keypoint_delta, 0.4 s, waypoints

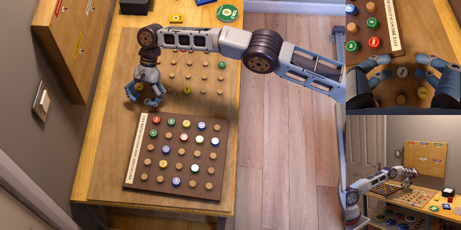R -186 1331 786, -18 82 -54, -95 0 33, 46, tips 18 -31 131, 18 31 131, -18 31 131, -18 -31 130. Base. Camera 1370, -5 88 48, 100 6 0

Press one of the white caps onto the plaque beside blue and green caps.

R503520499479501508523501493t500513500i500486500m500486500r500514500 B500500500
